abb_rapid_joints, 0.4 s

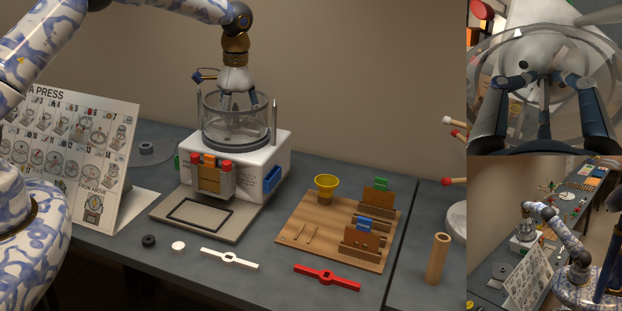R joints 24 49 -24 69 20 68 -35, 519 -344 178, -1 3 -100, 97 -23 -1, 27, tips 0 -21 146, 18 11 146, -20 11 145. Torso joints 572. Base. Camera -490 -583 654, 85 21 -48, 23 -97 -2
MoveAbsJ [24.3,48.9,-23.6,68.6,20.1,67.6,-35.1], vmax, fine, tool0;
g_MoveTo 27.3;
Set_thumb [0.0,-20.6,146.0];
Set_index [18.2,11.5,145.9];
Set_middle [-19.7,11.3,145.5];
Set_torso [571.8];
Set_base [0.0,0.0,0.0];

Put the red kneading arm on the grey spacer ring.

MoveAbsJ [24.5,45.8,-24.1,65.5,18.8,73.5,-34.2], vmax, fine, tool0;
g_MoveTo 47.1;
Set_thumb [0.0,-31.8,147.0];
Set_index [27.9,15.6,146.9];
Set_middle [-27.4,16.3,146.6];
Set_base [0.0,-0.1,0.0];
